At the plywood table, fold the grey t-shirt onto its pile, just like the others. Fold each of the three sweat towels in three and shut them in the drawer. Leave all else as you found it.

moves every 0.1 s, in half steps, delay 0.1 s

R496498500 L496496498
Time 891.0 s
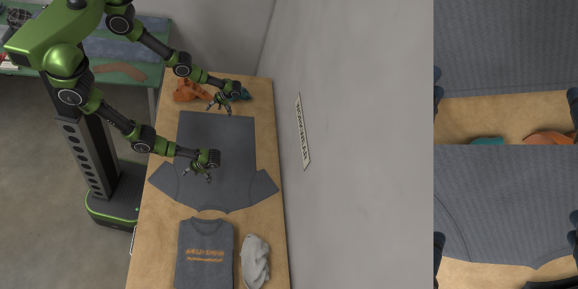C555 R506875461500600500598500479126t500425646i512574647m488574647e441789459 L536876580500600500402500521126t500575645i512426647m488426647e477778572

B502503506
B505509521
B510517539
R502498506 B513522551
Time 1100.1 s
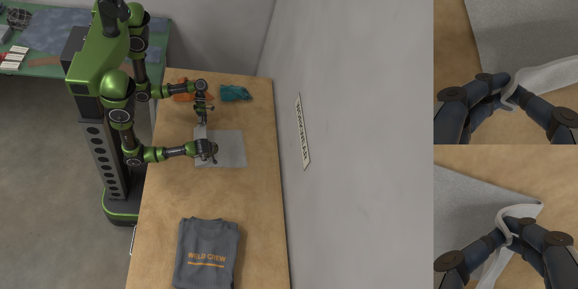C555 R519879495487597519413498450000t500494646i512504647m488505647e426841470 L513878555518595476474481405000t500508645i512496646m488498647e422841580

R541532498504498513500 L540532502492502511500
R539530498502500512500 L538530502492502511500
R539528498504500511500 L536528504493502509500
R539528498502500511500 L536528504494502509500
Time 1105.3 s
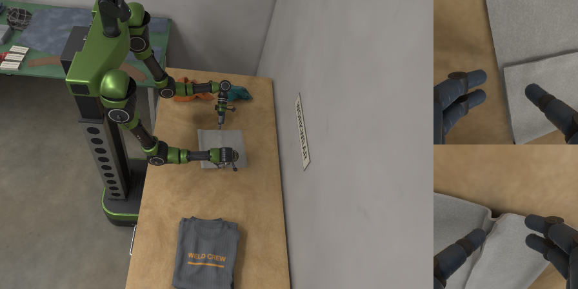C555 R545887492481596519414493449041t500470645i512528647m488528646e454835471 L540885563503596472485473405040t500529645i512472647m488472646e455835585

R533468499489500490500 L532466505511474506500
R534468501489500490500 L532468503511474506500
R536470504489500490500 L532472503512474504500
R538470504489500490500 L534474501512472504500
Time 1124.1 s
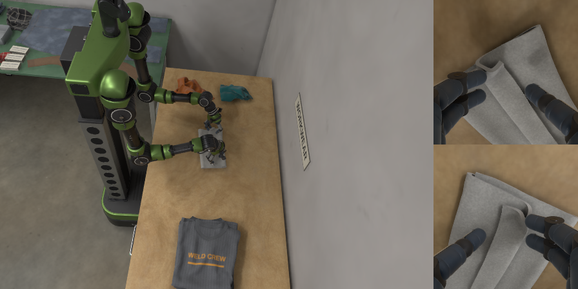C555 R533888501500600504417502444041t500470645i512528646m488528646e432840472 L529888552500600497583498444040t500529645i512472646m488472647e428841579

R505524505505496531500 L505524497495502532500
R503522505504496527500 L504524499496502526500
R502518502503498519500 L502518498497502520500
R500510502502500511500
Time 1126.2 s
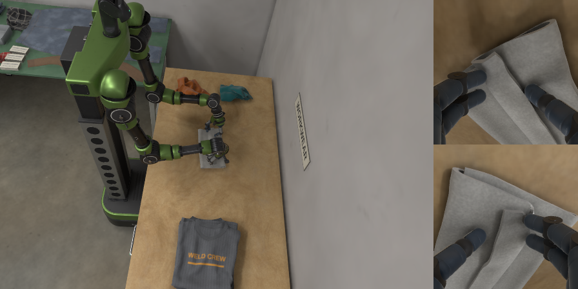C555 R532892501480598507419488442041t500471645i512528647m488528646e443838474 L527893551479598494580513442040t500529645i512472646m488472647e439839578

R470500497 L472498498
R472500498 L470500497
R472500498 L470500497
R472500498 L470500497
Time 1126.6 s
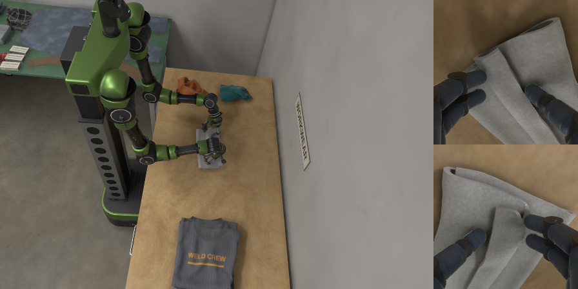C555 R527892501480598507419488442040t500470645i512527646m488528646e439839473 L523892551479598494580513442040t500529645i512472646m488472647e435840578

R472500500 L470498499
R472498500 L472498500
R470500497 L472498500
R472498498 L472500498
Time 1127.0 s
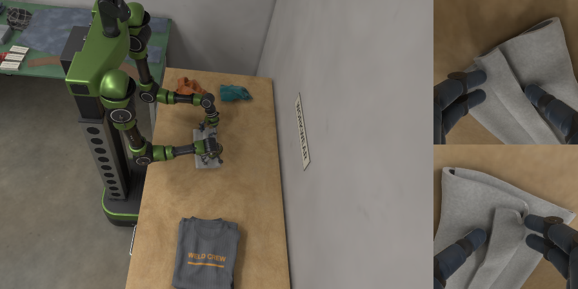C555 R523892501480598507419488442040t500470645i512527646m488528646e435840472 L518892550479598494580513442040t500529645i512472646m488472647e431840579

R476500498 L476500498t500500501
R482500499t500501500 L482500497
Rt500501501 L488500498
R494498499
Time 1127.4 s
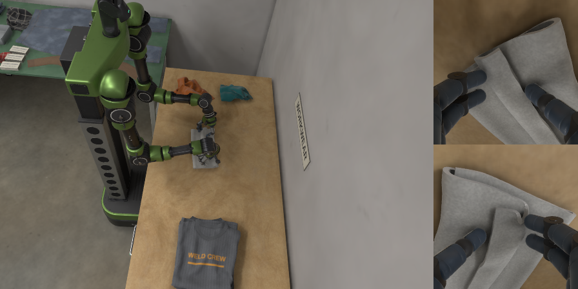C555 R519893500480598507419488442040t500471645i512527646m488528646e431840472 L515892550479598494580513442040t500529646i512472646m488472647e427841579

hold
Lt500500499
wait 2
R500490500498500500500 L498490500500500498500
R500476500496500497500t500501499 L498480502501500496500
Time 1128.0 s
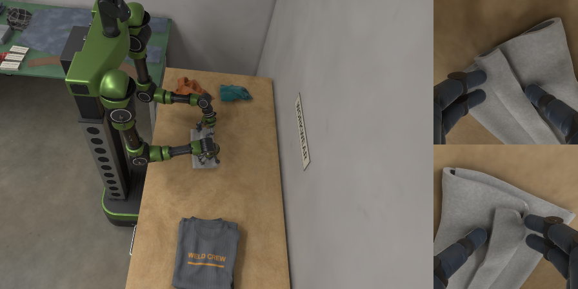C555 R519892500480598507419488442040t500471646i512527646m488528646e431840472 L514892550479598494580513442040t500529645i512472646m488472647e427841579

R502458500495500493500 L500466502503500494500
R500446498496500489500t500500499 L500456502503500492500
R499440496494500487500t500499500 L500450502506500491500
R495442493494500485500 L500448502506500489500
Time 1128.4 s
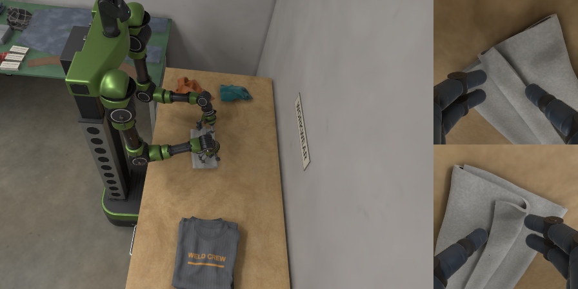C555 R520886500484599505419490443039t500472645i512528646m488528646e430840472 L515887550483598495581512442040t500529645i512472646m488472647e426841580

R492444487494502485500 L501446504506502487500
R487446480495502483500 L501446508504502486500
R478448470497504483500 L500446512502504488500
R472452461497506481500 L501448516502506488500
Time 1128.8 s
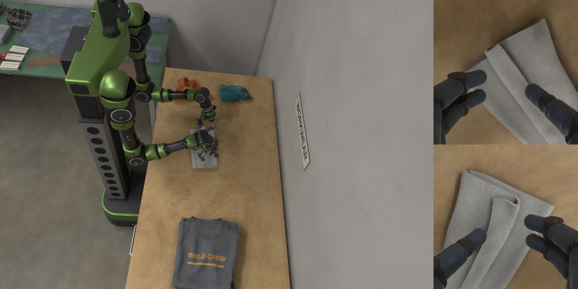C555 R519877498493600502418495444040t500471645i512528646m488528646e426841471 L515879551490599498581507442040t500529645i512472646m488472647e424841580

R467456454497510479500 L503448521502510486500
R463460452497510479500 L500452522504510486500
R465466454497510481500 L500458522504510488500
R469474463498508486500 L499468518502508490500
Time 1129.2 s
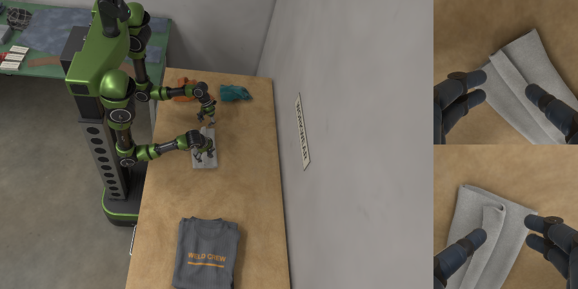C555 R514870490504600501415504448040t500471645i512528646m488528646e416841469 L516871554497600500579502438040t500529645i512472646m488472647e423841580

R480484474 L500480512
hold
L500496502
R498500500
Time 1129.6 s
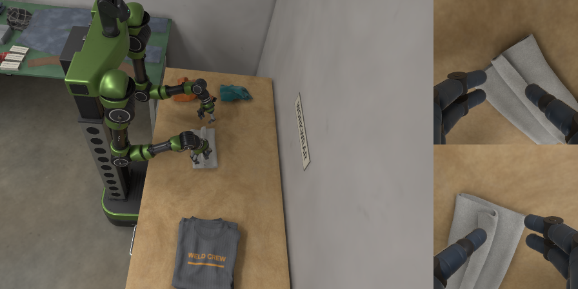C555 R511868486509600500414508450040t500471645i512528646m488528646e409840469 L516868556500600500577500436040t500529645i512472646m488472647e422841580

hold
hold
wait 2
B500499494
B501499484
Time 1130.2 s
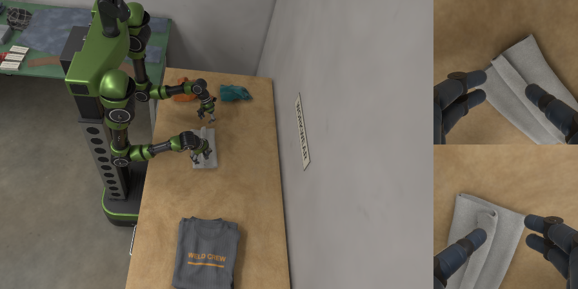C555 R511868486509600500414508450040t500471645i512528646m488528646e409840469 L516868556500600500577500436040t500529645i512472646m488472647e422841580

B501498472
B502497461
B502496451
B503496442
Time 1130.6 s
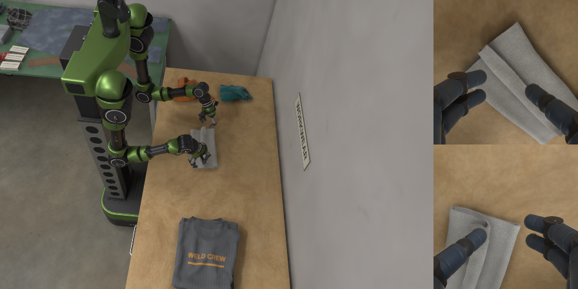C555 R508868478509600499410508456040t500471645i512528646m488528646e405840467 L518868547500600500572500431040t500529645i512472646m488472647e426841578

B503495434
B503495427
B503494422
B504494419
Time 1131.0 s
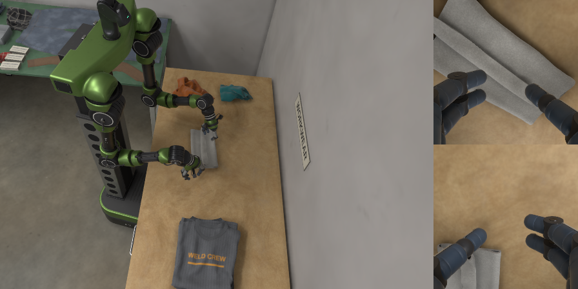C555 R499868457509600498404508474040t500471645i512527646m488528646e396840466 L522868523500600500558500418040t500529645i512472646m488472647e437841570

B504494417
B504494418
B503494420
B503495424
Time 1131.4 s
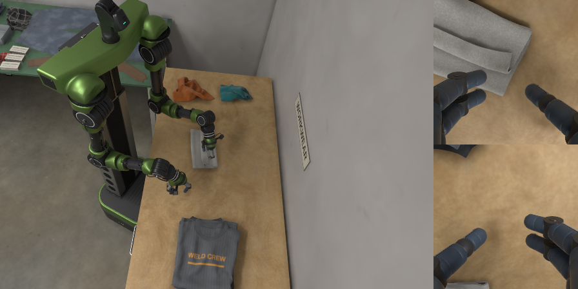C555 R481868433508600496400508497040t500471645i512528646m488528646e383840466 L519868492500600500537500407040t500529645i512472646m488472647e448841558

B503495430
B503495437
B503496446
B502497455
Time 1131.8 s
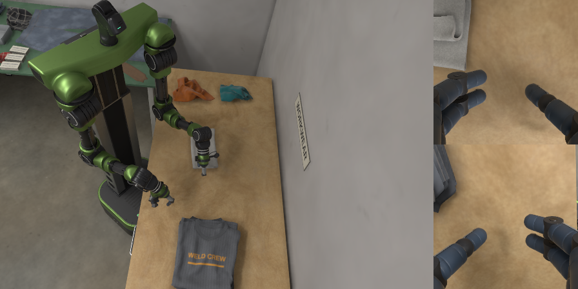C555 R462868416507600494402508518040t500471645i512528646m488528646e373840469 L511868467500600500517500401040t500529645i512472646m488472647e455841546

B502498466
B501498477
B500499489
hold
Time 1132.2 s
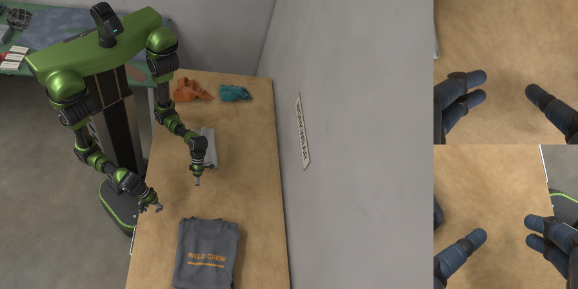C555 R451868409506600494404508528040t500471645i512528646m488528646e368840471 L505868454500600500507500400040t500529645i512472646m488472647e458841539

hold
hold
hold
hold
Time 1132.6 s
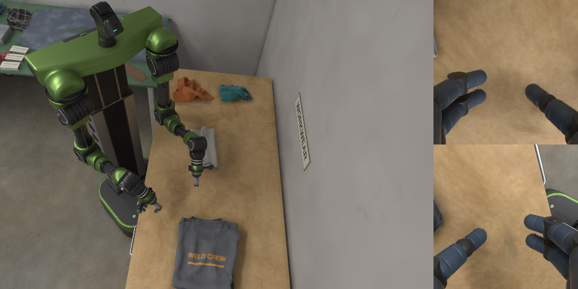C555 R450868409506600493404508528040t500471645i512528646m488528646e367840471 L504868454500600500506500400040t500529645i512472646m488472647e457841538

hold
R496498498 L499496506t500503500i500497500m500497500
R494498492 L503494510500498500500t500505500i500495500m500495500
R489498483 L507490520500494500500
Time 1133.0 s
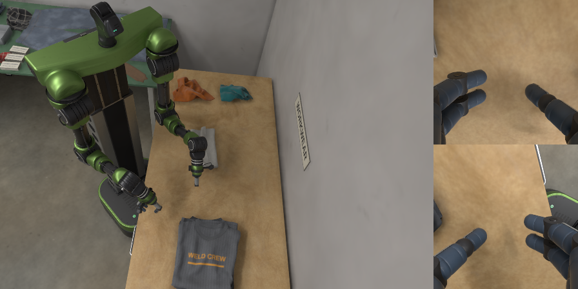C555 R450868409506600493404508528040t500471645i512528646m488528646e367840471 L504868454500600500506500400041t500530645i512471646m488471647e457841538

R485500471499498498500 L512488529500492500500
R479500460 L517482542500488500500
R472500451499498496500 L523478553500486500500
R466498443499498496500 L526474563500484500500
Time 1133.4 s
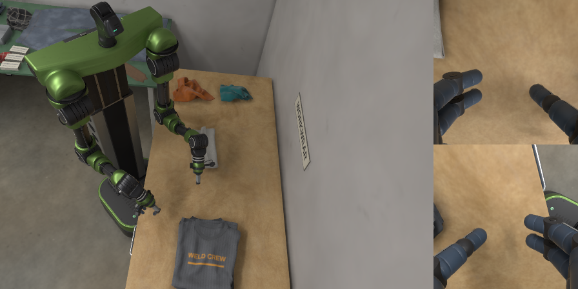C555 R448868405507600493404508528040t500471645i512528646m488528646e369840471 L506866458500600500510500400050t500534645i512467646m488467647e456841540

R460498435500496493500 L529472571500482500500
R458500432498496491500 L532470574500480500500
R456500433498496491500 L533472576500480500500
R454502437497498490500 L532474574502480499500
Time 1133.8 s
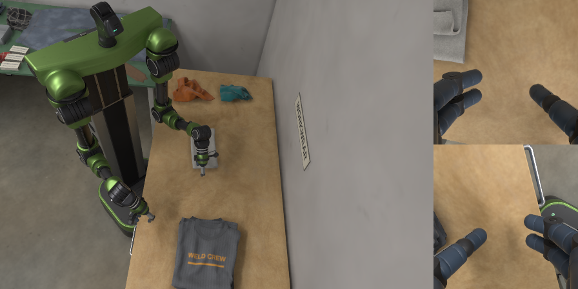C555 R443868395510599493404512526040t500471645i512528646m488528646e372841470 L511862468500600500520500402050t500534645i512467646m488467647e453841543

R455500441497498490500 L530476575502480499500
R453502445496498488500 L529478574502480499500
R454500450496498488500 L527480575500480500500
R451502457496498488500 L528482572500480500500
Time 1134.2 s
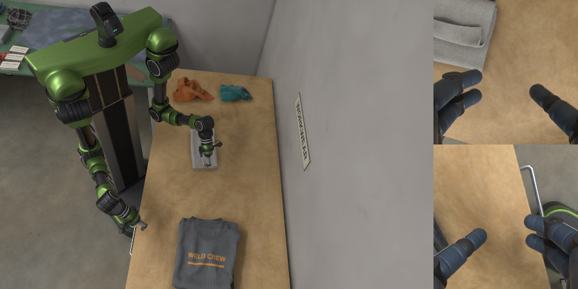C555 R436868385517598492405518524040t500471645i512528646m488528646e374841468 L516858480500600500531500405050t500534645i512467646m488467647e450840545

R452502461497498487500 L526484573500482500500
R450504468496500485500 L525488572503482500500
R448508472496500485500 L524488570502482499500
R443516476495500484500 L522490569502482499500
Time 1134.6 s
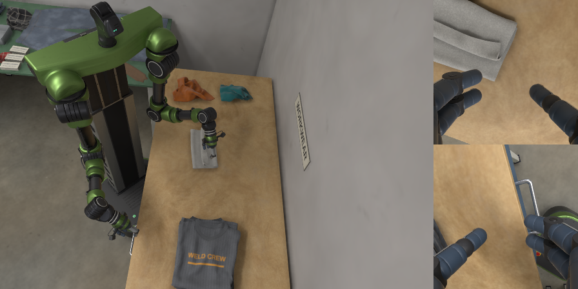C555 R428869378524597491406525523040t500471645i512528646m488528646e375841467 L521855492500600499540499409050t500534645i512467646m488467647e447840544

R437526478494500482500 L520492568502482499500
R434538480494500479500 L518494567502482499500
R431546482493500478500 L516496566502482499500
R432554484492500476500 L514498565500482500500
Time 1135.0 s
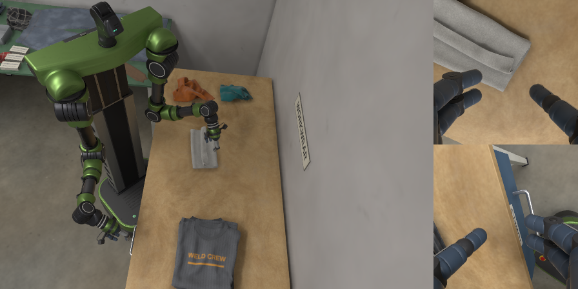C555 R419872374534593488409536522040t500471645i512528646m488528646e376841469 L524854502500600499550499413050t500534645i512467646m488467647e444840543

R436560486490500475500 L514500565501482502500
R443564488490500475500 L513502563501484502500
R453564491492500473500 L513504563502484499500
R466564496493500475500 L515506562502484499500
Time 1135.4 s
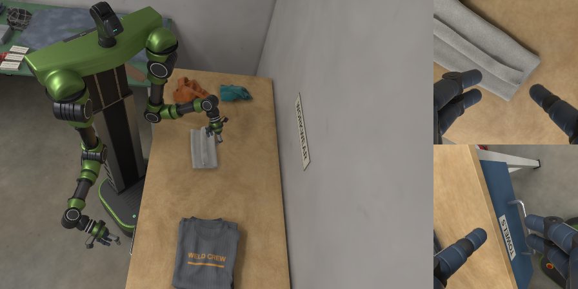C555 R409881371547587485415549520040t500471645i512528646m488528646e377841469 L527854513500600499558500418050t500534645i512467646m488467647e443840542

R478562501493500475500 L514508560502484499500
R489564509492502476500 L514510560500484500500
R495566516493502475500 L512512561500484500500
R498570527493502475500 L512514561500484500500
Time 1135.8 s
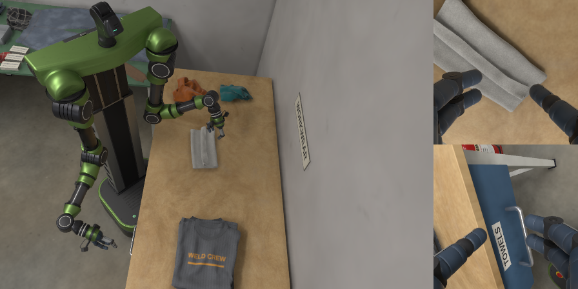C555 R405892370559579481423562518040t500471645i512528646m488528646e377841466 L529855522500600500565500424050t500534645i512467646m488467647e441840540

R498572534495502474500 L512514559502484499500
R499572541496502475500 L511516557502484499500
R500568546496502475500 L510518555503484500500
R499562548496502478500 L508522557501484502500
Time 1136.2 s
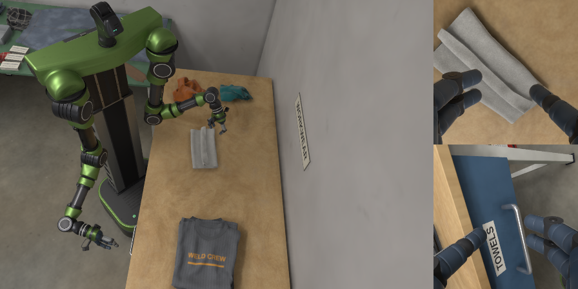C555 R405903375569569478433573517040t500471645i512528646m488528646e377841465 L531857532500600499571499430050t500534645i512467646m488467647e441839537

R501554550496502478500 L507524555500486500500
R506546551497502480500 L507526555500486500500
R513538553497502482500 L505526552502486499500
R522532551498500484500 L505526549502488499500
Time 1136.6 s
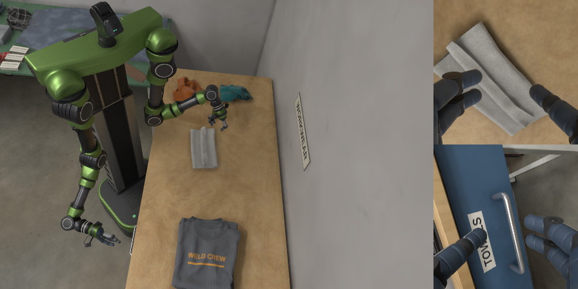C555 R406912383577559476443581515040t500471645i512528646m488528646e376841462 L532861540500600499577500436050t500534645i512467646m488467647e442839535

R526526550499500488500 L505526542502488499500
R526520543500500490500 L502522536500490500500
R524512537500500493500 L502518529500492500500
R516508528 L501514522
